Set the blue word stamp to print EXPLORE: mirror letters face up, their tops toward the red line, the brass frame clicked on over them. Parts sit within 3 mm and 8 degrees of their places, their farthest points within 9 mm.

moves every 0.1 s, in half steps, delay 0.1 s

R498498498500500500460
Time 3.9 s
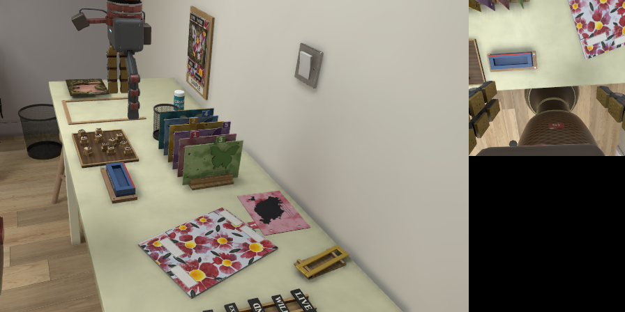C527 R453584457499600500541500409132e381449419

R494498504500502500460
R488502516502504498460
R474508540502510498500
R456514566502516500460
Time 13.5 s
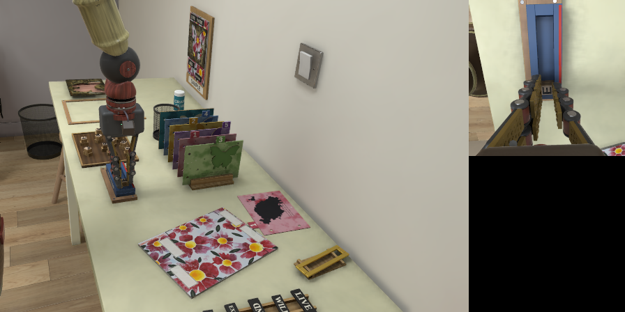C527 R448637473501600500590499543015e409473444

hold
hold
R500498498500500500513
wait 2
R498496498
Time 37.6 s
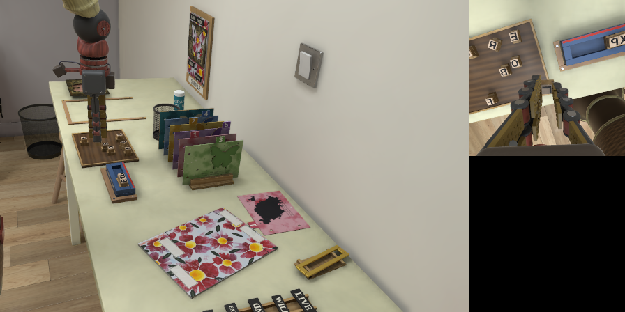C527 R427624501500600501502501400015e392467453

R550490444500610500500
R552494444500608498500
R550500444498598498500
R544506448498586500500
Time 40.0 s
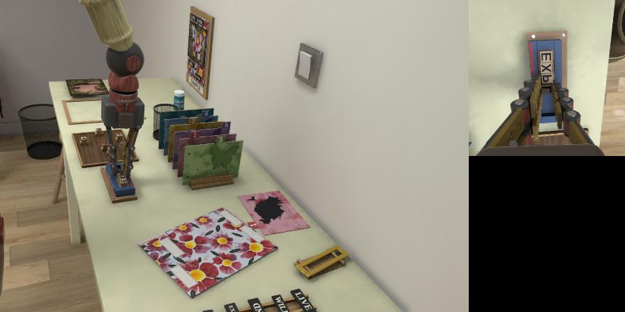C527 R443637484495600497410494458015e409476451

hold
hold
R498498498500500500513
hold
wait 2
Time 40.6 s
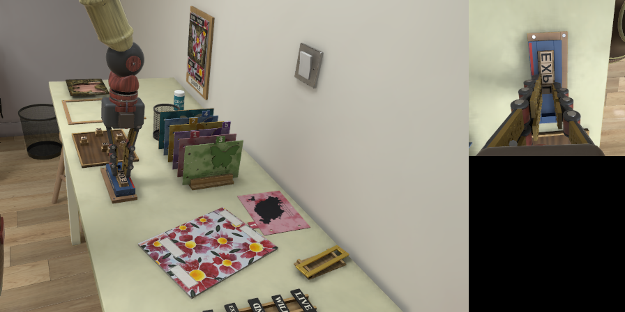C527 R443637483495600497410494458017e409476451

hold
hold
hold
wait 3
R500484498504500494500
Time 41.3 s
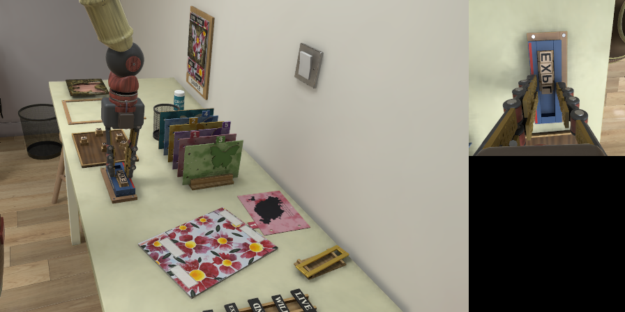C527 R443637484495600497410494458028e409476451

R498468502506500488500
R486452528
R472448558
R461458594
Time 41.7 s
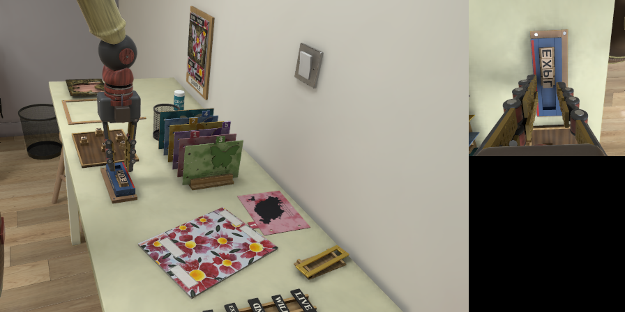C527 R442631487500600500409500458028e402471450

R453476614
R449494616
R455504602
R465518576
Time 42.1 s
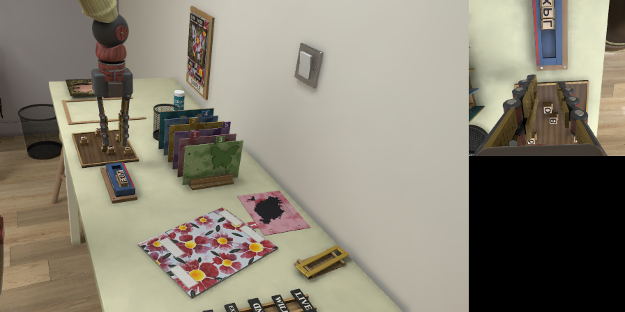C527 R432627510501600499409500458028e396473461

R476528552
R486530524
R494524506
R500510498
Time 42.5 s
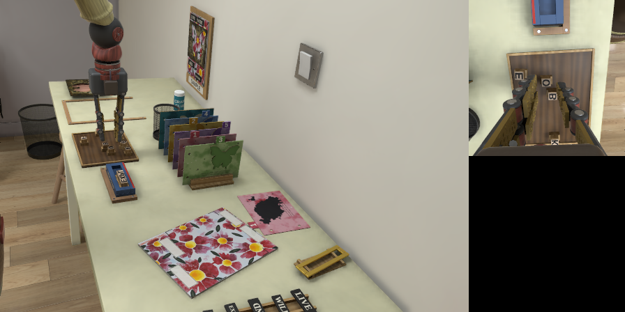C527 R428633520500600499409500458028e396478468

R500502496
hold
hold
hold
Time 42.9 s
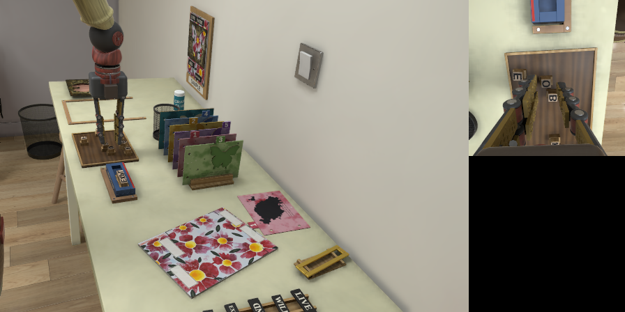C527 R428634520500600500409500458028e396478468

R500510498
R500520500500498500500
R500528498
R500524500
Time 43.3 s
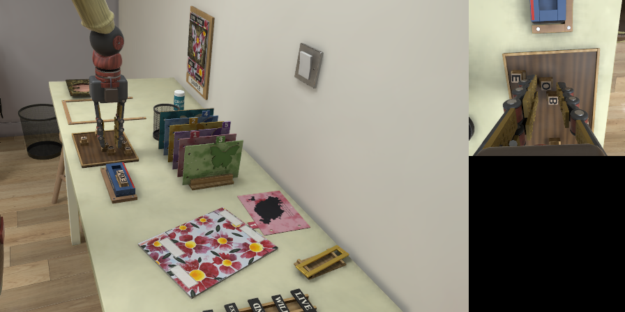C527 R428638520500600499410500457028e397481470

R500516498
hold
hold
R498494496
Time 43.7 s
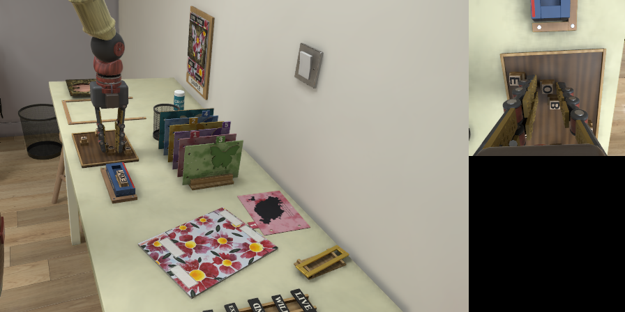C527 R428641520500600500410500457028e398483471

hold
hold
R500498496502500500483
R500500496
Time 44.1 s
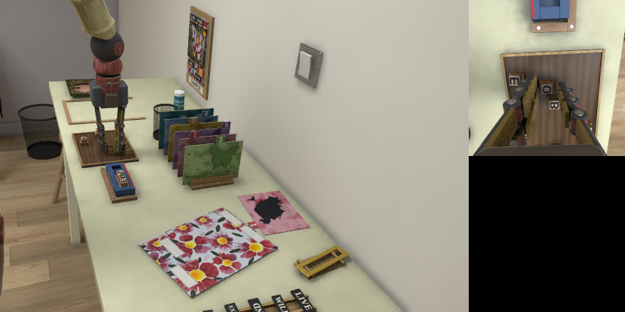C527 R428641520500600500410500457028e398482471

hold
hold
hold
hold
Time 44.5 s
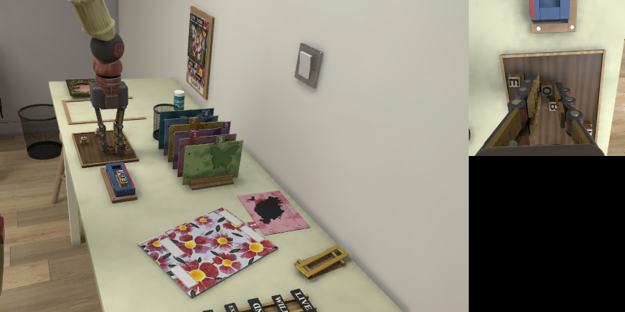C527 R428641520500600500410500457016e398483471

hold
hold
R500482498498500500495
R500466494
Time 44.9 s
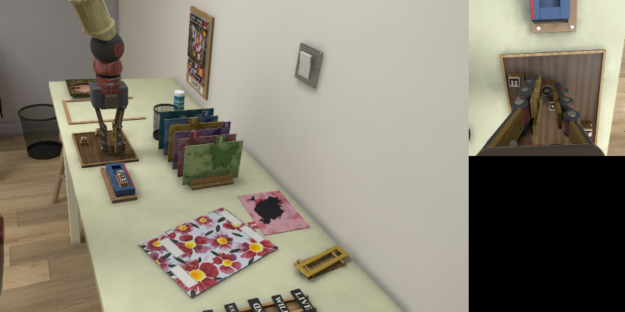C527 R428640520500600500410500457015e398482471

R504446482
R510436462
R525438428
R539450396
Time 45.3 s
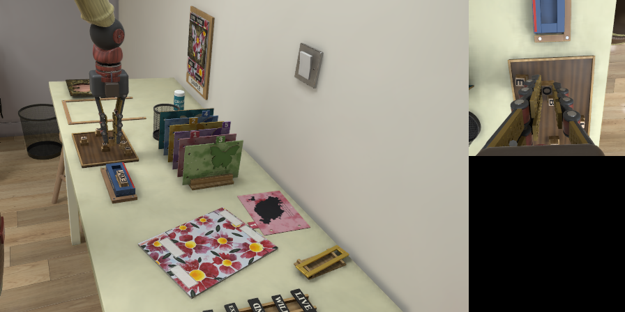C527 R431629513500600500410500457015e396473462

R543470384498502500500
R541484392
R531506412
R522520438
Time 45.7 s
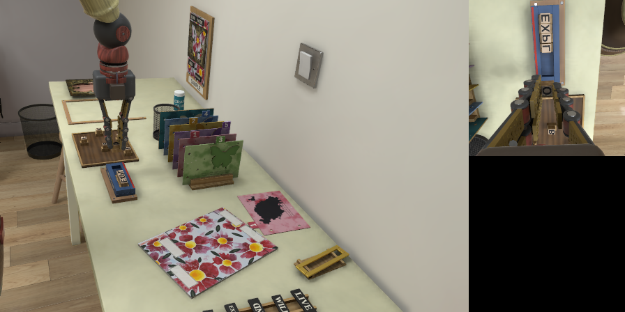C527 R439625491500600500409500458015e399468449

R512526466
R504522486
hold
R498502496
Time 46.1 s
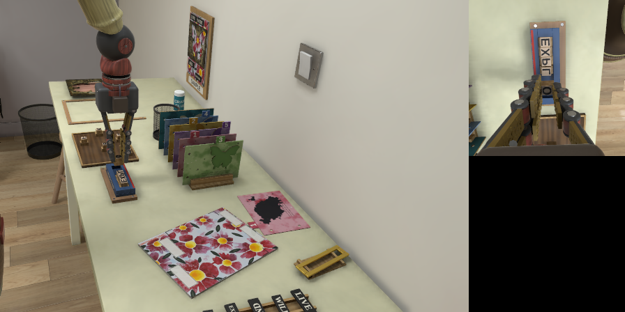C527 R441630488500600499409500457015e402471450

hold
hold
R502502496500502506500
R504508498498502510500
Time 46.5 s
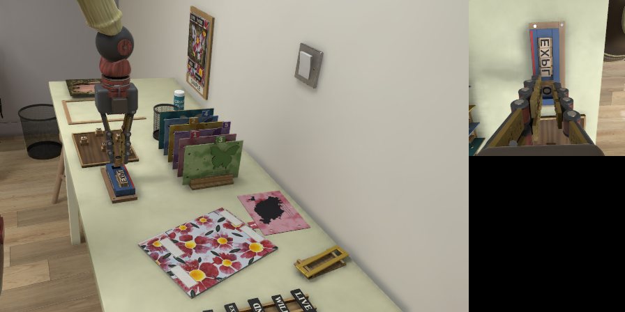C527 R441630487499600499409499458015e403471450

R504516498
R500518498
R496518498
R496516498
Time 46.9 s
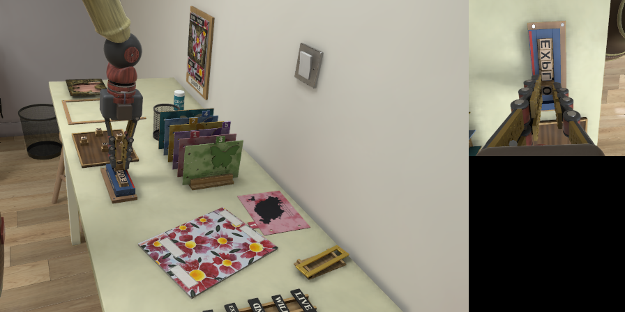C527 R442634487496600498409495458015e406474452

R498514496
R502510494
R502504494
R500500496
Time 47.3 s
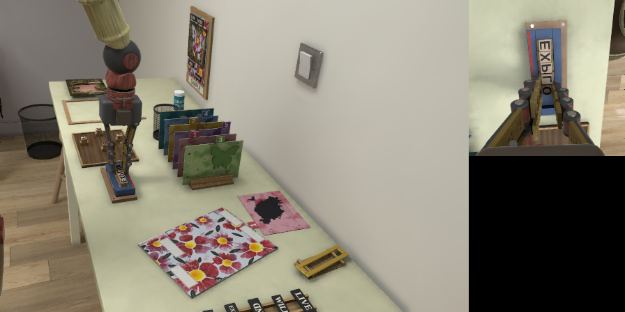C527 R442637487496600498409495458015e407476453

hold
hold
R500498498500500502513
hold
hold
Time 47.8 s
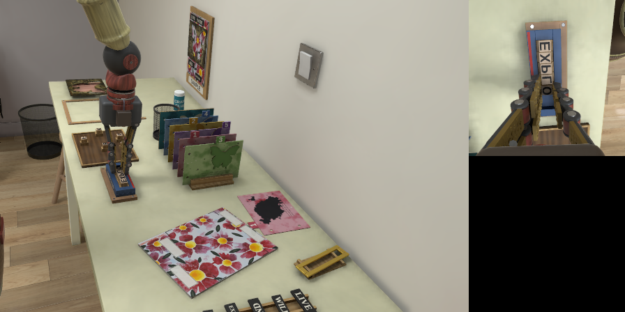C527 R442638487495600498409495458015e408476453

hold
hold
hold
hold
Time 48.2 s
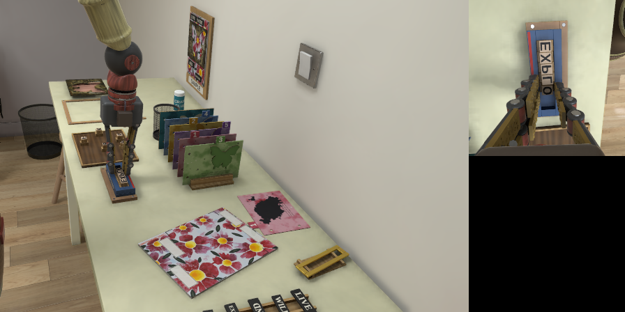C527 R442638487495600498409494458028e408476453

hold
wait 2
R500484498502500494496
R498470502504502488500
R494454520504510490500
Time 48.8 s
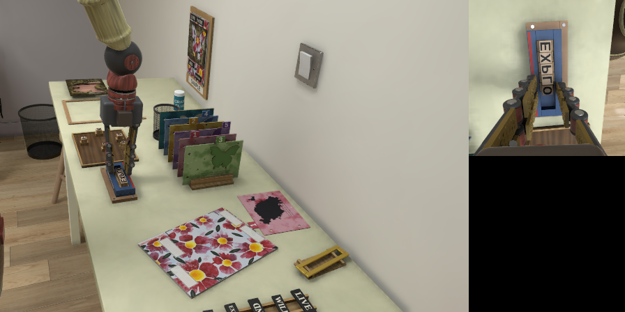C527 R442636487497600499409497458028e405474451

R490448544502520496500
R489454580500536500500
R485468608500546502500
R481482620500552502500
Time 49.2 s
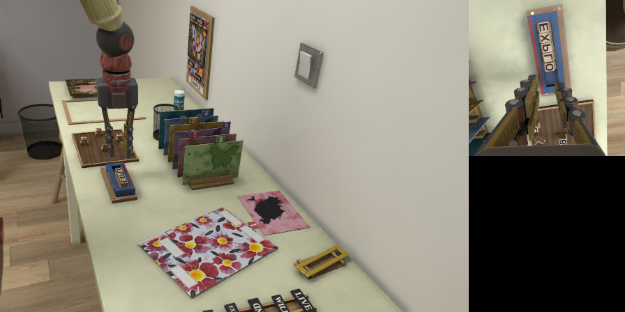C527 R440627499501600500403501476024e400471456

R479492618502554502500
R481504604502548500500
R483514586502540500500
R488524564502528500500
